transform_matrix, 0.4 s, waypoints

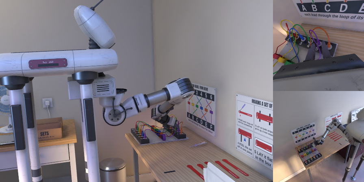R 704 394 83, 71 43 -55, 52 -86 -1, 21. Base. Camera 47 -1252 608, 23 96 -16, 97 -24 -5
matrix: 0.473 0.516 0.714 0.704 0.279 -0.856 0.434 0.394 0.836 -0.006 -0.549 0.083; gripper: 0.021
base: 0.000 0.000 0.000

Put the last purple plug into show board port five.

matrix: 0.800 0.357 0.481 0.679 0.303 -0.934 0.189 0.359 0.517 -0.006 -0.856 0.187
